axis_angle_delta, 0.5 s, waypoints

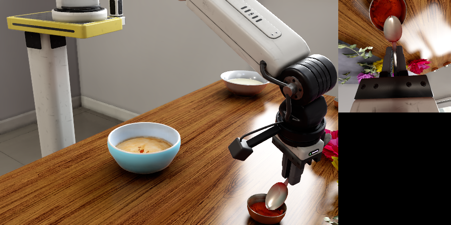R 695 -170 80, -5 30 -95, -79 57 22, 7. Camera 766 -730 404, -44 81 -38, 88 48 1

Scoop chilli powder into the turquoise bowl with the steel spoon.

position: -1.6 0.2 -0.7; rotation: -0.01 -0.01 1.00 16.5; gripper: 0.0
